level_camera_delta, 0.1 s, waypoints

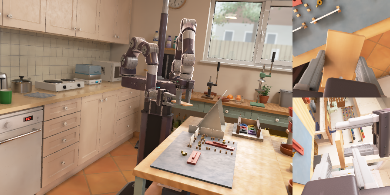R 176 252 1389, 56 -2 -83, 0 -100 2, 38. L 222 244 1336, 0 100 0, -83 0 -56, 54. Base. Camera 486, 2 18 98, 100 -10 0

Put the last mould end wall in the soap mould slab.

R509500488501501501500 L500500500500500500490 B500500500
